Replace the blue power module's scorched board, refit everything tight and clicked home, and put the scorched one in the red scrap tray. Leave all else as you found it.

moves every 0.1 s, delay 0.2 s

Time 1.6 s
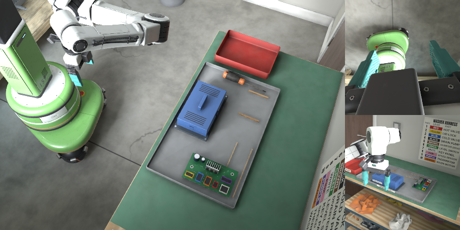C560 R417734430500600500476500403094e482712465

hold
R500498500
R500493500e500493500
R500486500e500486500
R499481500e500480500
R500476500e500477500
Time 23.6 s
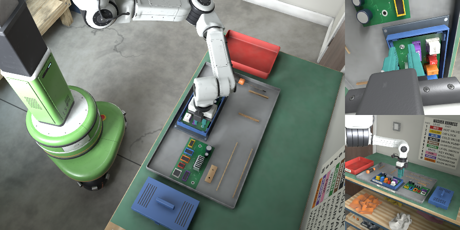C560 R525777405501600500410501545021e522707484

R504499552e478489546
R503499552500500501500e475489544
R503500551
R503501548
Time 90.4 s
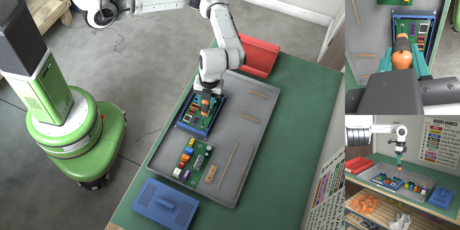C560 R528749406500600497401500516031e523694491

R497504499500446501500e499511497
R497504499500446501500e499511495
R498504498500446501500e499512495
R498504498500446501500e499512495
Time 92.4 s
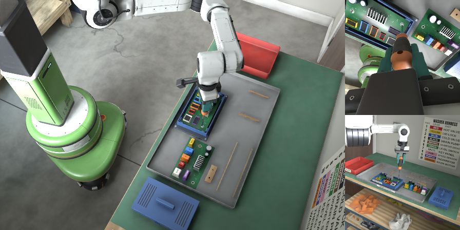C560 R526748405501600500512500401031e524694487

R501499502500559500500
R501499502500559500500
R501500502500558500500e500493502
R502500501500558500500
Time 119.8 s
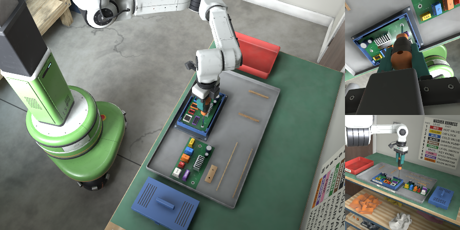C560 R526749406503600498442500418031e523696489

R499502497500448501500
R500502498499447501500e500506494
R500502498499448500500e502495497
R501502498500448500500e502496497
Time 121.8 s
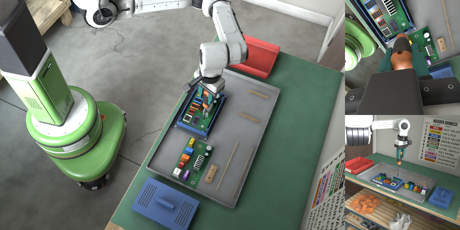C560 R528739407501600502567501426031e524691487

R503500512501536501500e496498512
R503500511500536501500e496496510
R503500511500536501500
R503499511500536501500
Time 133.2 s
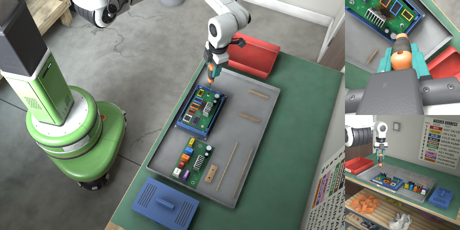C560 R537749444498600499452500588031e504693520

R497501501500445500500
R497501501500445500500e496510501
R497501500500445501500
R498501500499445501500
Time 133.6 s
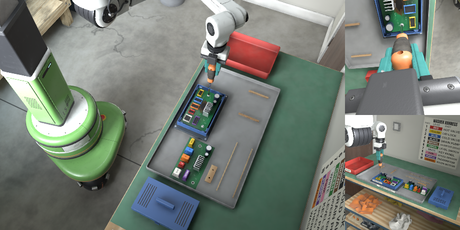C560 R536749444500600498404501528031e502697521

R497501499500445501500e498511499
R498501499500445501500
R498501498500446501500e501501499
R498501498499446500500e502494500
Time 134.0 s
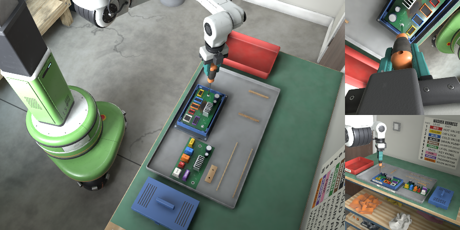C560 R535749444502600498412501452031e501702520

R498501498499445500500
R499501497500445501500e503504496
R500501497500446501500e505494497
R500501497499446500500e504496496
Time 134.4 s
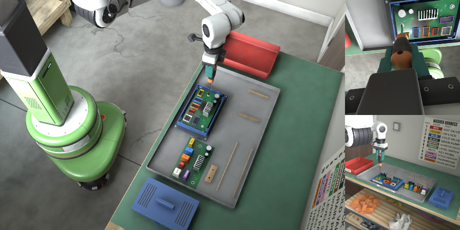C560 R535749443503600499472500404031e502702520

R500501498499445500500e502502497
R501501498499445501500e504495497
R501501498499446501500
R501501498499446500500e502504496
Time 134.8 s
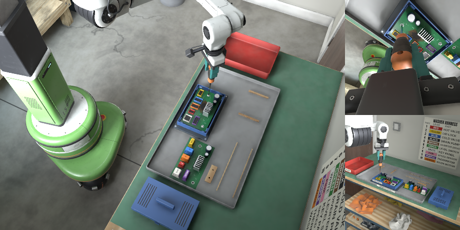C560 R535749442503600502548500413031e504700518

R501500499500449500500e503493499
R501496500499467501500
R500493500499490501500e501490502
R499493499500512500500
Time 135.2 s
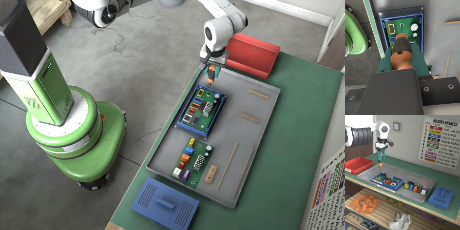C560 R536749442501600503595500468031e505698517

R499497500500528500500
R498500501500542500500
R498500502500552500500e498489505
R498499502500557500500
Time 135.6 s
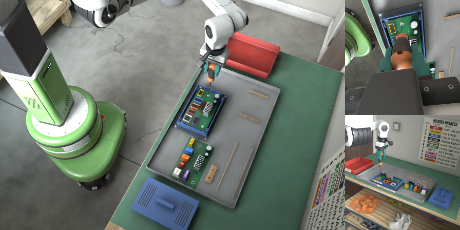C560 R535748442501600502585500447031e506695518

R498499502500558500500
R499499502500559500500
R500499503500559500500
R500499503500558500500
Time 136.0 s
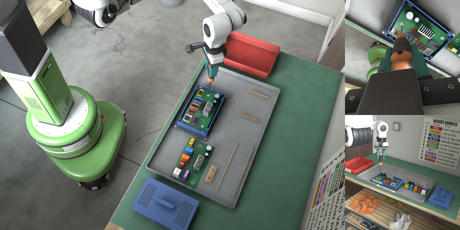C560 R535748443502600500518500402031e505692520

R500500502500558500500
R501500502500559499500e497503502
R502500502500559499500
R502499502500558500500
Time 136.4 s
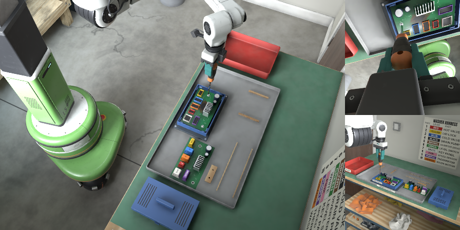C560 R535748444501600498438500422031e503691521

R502499502500558500500
R502500501500558500500
R502500500500559500500
R502499499500559500500e503504496
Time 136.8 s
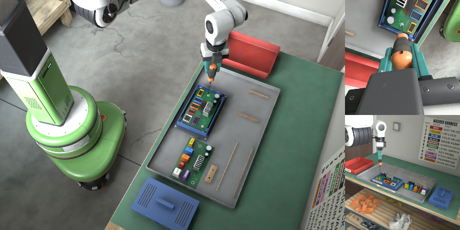C560 R536747445500600497400500495031e503691522

R502499499500558500500
R502500498500558500500
R502499498500559499500
R501499498500559499500
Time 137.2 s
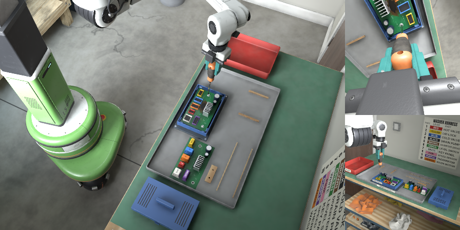C560 R537748444498600498430500571031e504692521

R501499498500557500500
R500500498500549501500
R500500498500538500500e502504497
R500500499500521500500
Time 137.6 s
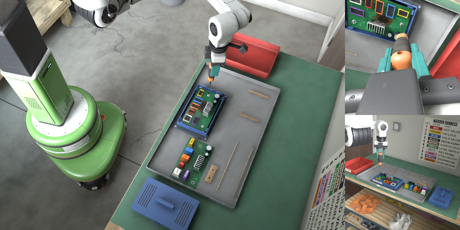C560 R537747443498600501506500600031e506690519

R500502499500508500500
R500504500
R499506500
hold
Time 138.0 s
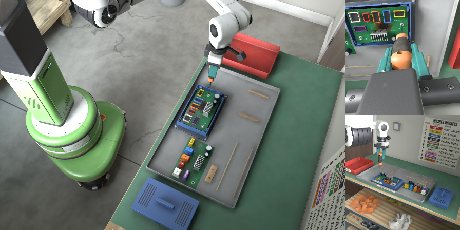C560 R537748443498600501533500595031e506691518

hold
R500501500
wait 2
R500501502500476500500
R499501503500452500500
R499501503500443500500
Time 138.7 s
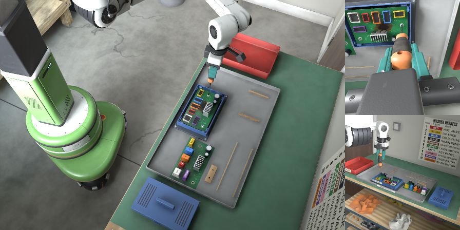C560 R537749443498600501533500595031e506692518

R498501502500444500500
R498501502500445500500
R498501502500445500500e495508503
R498501502500445501500
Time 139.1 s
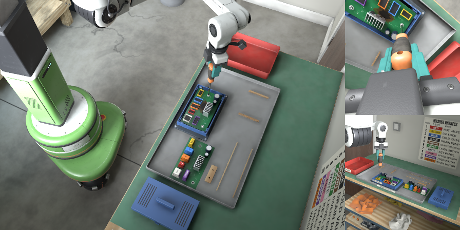C560 R537749444498600499461500592031e504697519

R497501501500445501500
R497501500500445500500
R497501500500445501500e498507499
R497501499500445501500e500494503
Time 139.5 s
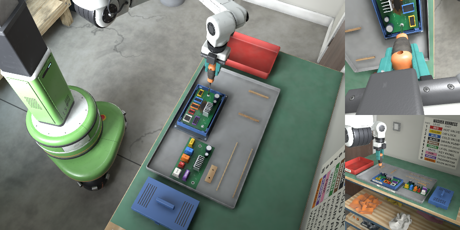C560 R536749445500600498407500537031e502701520

R497501499500446501500
R497501498500446501500e500505498
R498501498500445501500e502499498
R498501498500445501500e503494499
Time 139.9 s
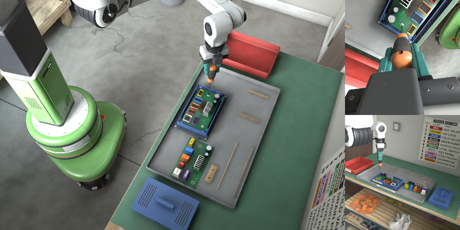C560 R535749444501600498408501461031e501702520

R498501498500446501500
R499501497500446501500e503503496
R499501497500445501500e504494499
R500501497500445501500
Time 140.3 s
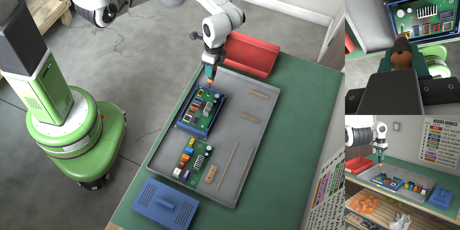C560 R535749444503600499463500407031e502701520

R500501498500446500500e503501497
R501501498499446500500e504493497
R501501498499445500500e503495498
R501501498500445500500
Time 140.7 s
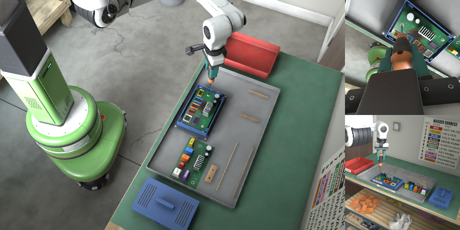C560 R535749442502600502539500408031e504701518

R501500499500450500500e501509496
R501496500499468501500e501500499
R500492500499489501500e502487502
R499493500500511500500e502480504
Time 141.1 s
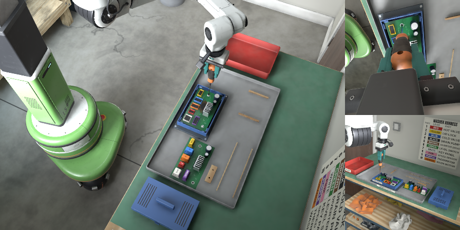C560 R535749442501600503592500461031e505701517

R499498500500528500500e501485503
R498500501500543500500
R498499501500552500500e498491505
R498499502500557500500
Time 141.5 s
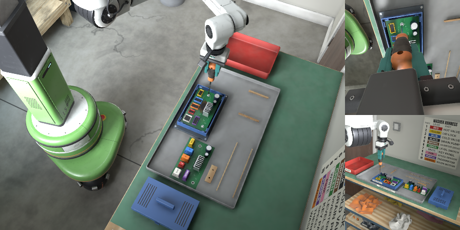C560 R535747442501600502588500453031e506695518

R498500502500558500500
R499500502500558500500
R499499502500558500500
R500499503500559500500
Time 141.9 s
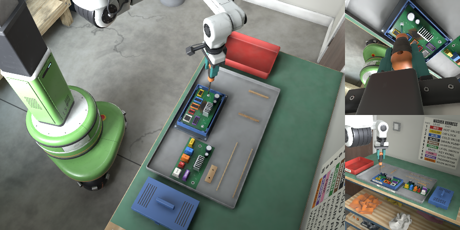C560 R535747443502600501528500404031e505692520

R500499503500559500500
R501500502500558500500e498503501
R501500502500558500500
R502500502500559500500
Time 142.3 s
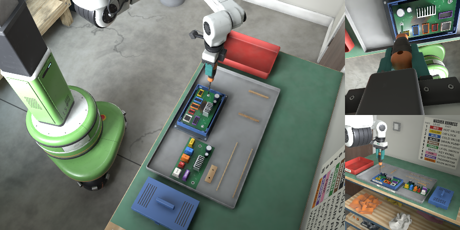C560 R535747444502600499446500416031e503691521

R502499502500559499500
R502499501500558500500
R502499500500558500500
R502500499500559500500e502505497
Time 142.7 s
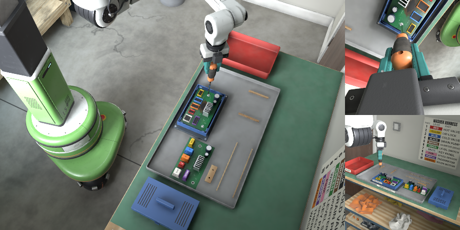C560 R535747444500600498401500485031e503691522

R502500499500559499500
R502500498500558500500
R502499498500558500500
R502499498500559500500
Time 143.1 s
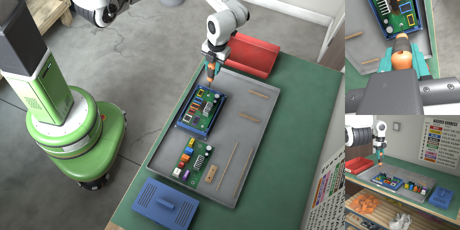C560 R536748444498600498423500564031e504692521

R501499498500557500500
R500499498500549500500
R500500498500538500500e501507498
R500501499500522500500
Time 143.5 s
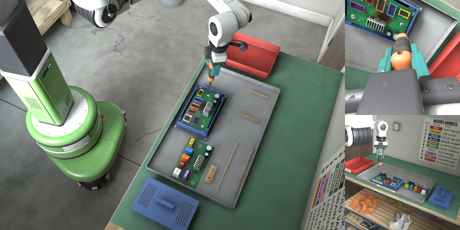C560 R537747444498600500497500600031e505690519

R500502499
R500503500
R500505500
R500504500
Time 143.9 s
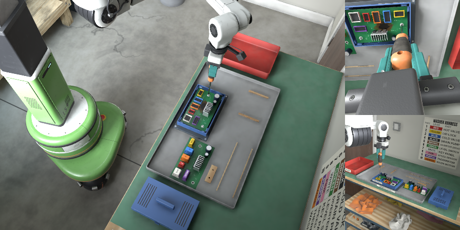C560 R537748443498600501532500595031e506692518

hold
hold
hold
R499501502500476500500
R499501503500452500500e495508504
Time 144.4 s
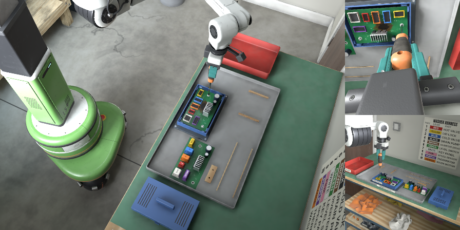C560 R537749443498600501532500595031e506693518

R499501503500443500500
R499501502500445500500
R498501502500445500500e495509503
R497501502500445500500
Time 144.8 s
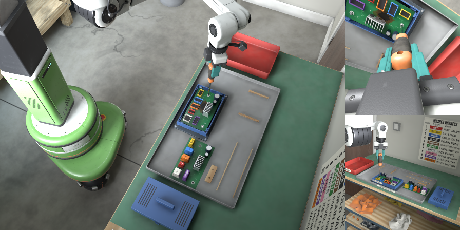C560 R537749444498600499470500595031e504696519

R497501502500445501500
R497501501500445501500
R497501500500446501500e497509500
R497501500500446501500
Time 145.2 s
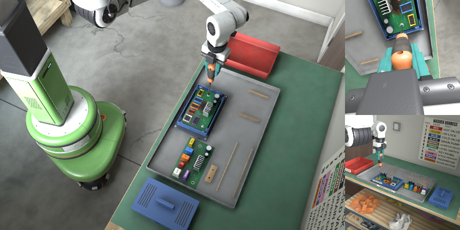C560 R536749445499600498411500546031e502700520

R497501499500445501500e500497501
R497501499500445501500e501494501
R497501498500446501500
R497501498500446501500e500506498
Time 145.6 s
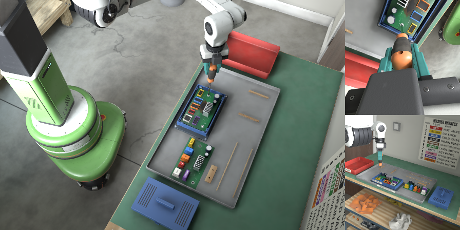C560 R535749444501600498405500470031e501702520

R498501497500446501500e503496499
R498501497500446501500
R499501497500446501500e503501497
R499501497499446501500e504493497
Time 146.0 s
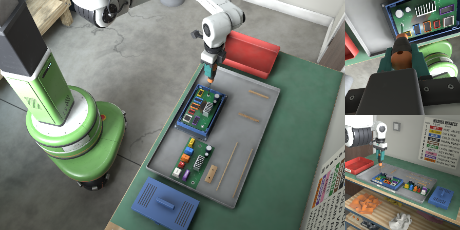C560 R535749444503600499454500411031e502701520

R500501498499446501500
R500501497500446500500e503504496
R501501497500446500500e505494497
R502501498499446501500e504493498
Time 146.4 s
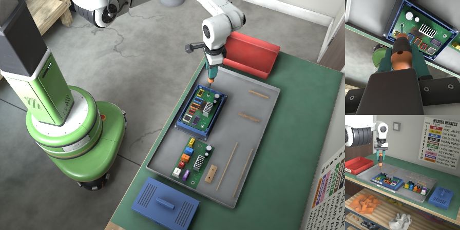C560 R535749443503600501530500405031e503700519

R502501499499446501500
R501500499500450500500e501509496
R500496499500468500500e501501499
R500493500499490500500e502489500
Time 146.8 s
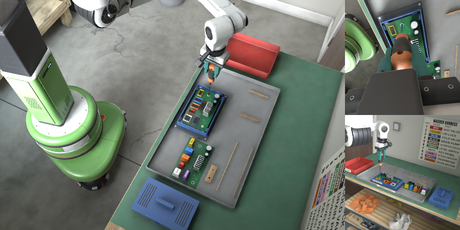C560 R536749442501600503589500454031e505699517

R499493500499511500500e502480503
R499497500500527500500e501484503
R498500501500543500500
R498500501500553500500e498492504
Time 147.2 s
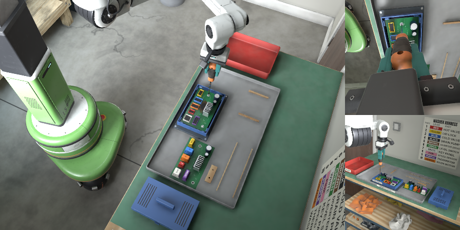C560 R536747442501600502591500459031e506696517

R498499502500557500500
R498499502500558500500e498489504
R498499502500558500500e497498503
R498499503500558500500
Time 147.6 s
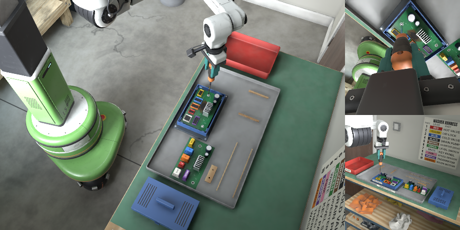C560 R535747442502600501538500408031e505692519

R499500503500559500500
R500500503500559500500
R501499502500558500500
R502499502500558500500
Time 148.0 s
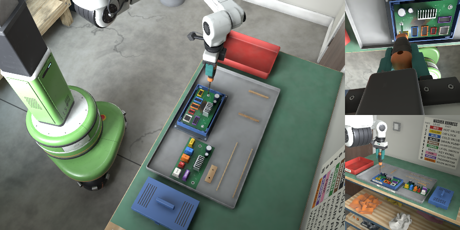C560 R534747444502600499456500410031e503691521

R502500502500559499500e499502500
R502500502500559499500
R502499501500558500500
R503499501500558500500
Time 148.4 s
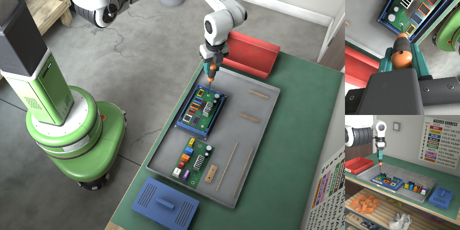C560 R535747444501600497403500474031e503691522

R503500500500559500500e502504497
R502500499500559499500
R502500498500558499500
R502499498500558500500
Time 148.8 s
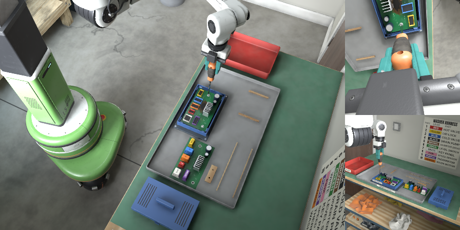C560 R536747445498600498417500556031e503691521

R502499498500559500500
R501499498500557500500
R500499498500549500500e503504496
R500500498500538500500
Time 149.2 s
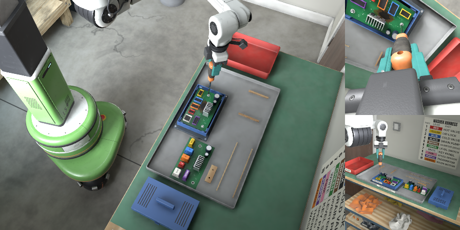C560 R537747444498600500487500599031e505691520

R500501498500522500500
R500501499
R500504500
R500506500
